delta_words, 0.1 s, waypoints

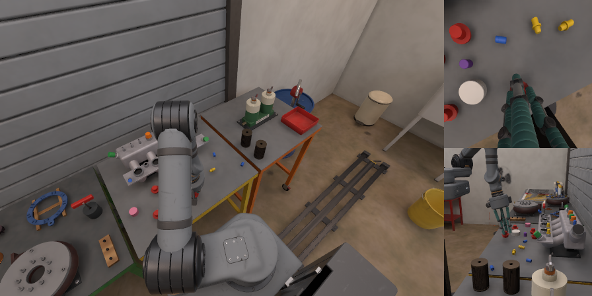R -132 811 443, -9 97 23, 62 -13 78, 28. Base. Camera 1710, 0 76 65, 100 0 0

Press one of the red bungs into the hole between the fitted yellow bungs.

R left 7 up 49 away 40 tipnear 1 cw 6 close 27
